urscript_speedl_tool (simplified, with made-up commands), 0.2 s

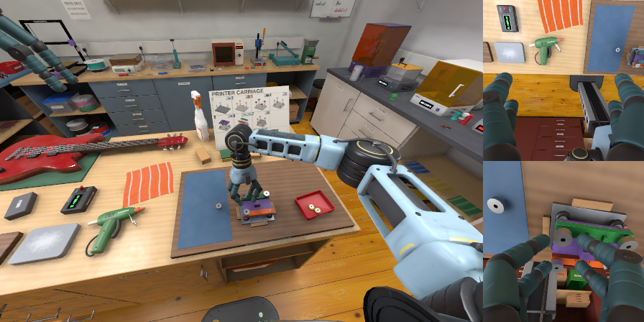R 14 490 308, 9 96 -28, 95 0 30, 29, tips 19 -23 131, 19 23 131, -19 22 131, -19 -22 131. L -372 98 281, 0 100 0, 98 0 17, 112, tips 19 66 131, 19 -66 131, -19 -66 131, -19 66 131. Base. Head -10 45. Camera 1449, 0 71 70, 100 0 0

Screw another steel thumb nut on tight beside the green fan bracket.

right: speedl(in_tool([0.010, 0.032, -0.003, -0.58, -0.03, -2.02]), a=5)
right: rq_move(189)
right: set_thumb([0.000, 0.000, 0.000])
right: set_index([0.000, 0.000, 0.000])
right: set_middle([0.000, 0.000, 0.000])
right: set_ring([0.000, 0.000, 0.000])
left: speedl(in_tool([0.000, 0.000, 0.000, 0.00, 0.00, 0.00]), a=5)
left: rq_move(0)
left: set_thumb([0.000, 0.000, 0.000])
left: set_index([0.000, 0.000, 0.000])
left: set_middle([0.000, 0.000, 0.000])
left: set_ring([0.000, 0.000, 0.000])
set_base([0.000, 0.000, 0.00])
set_head([0.00, 0.00])
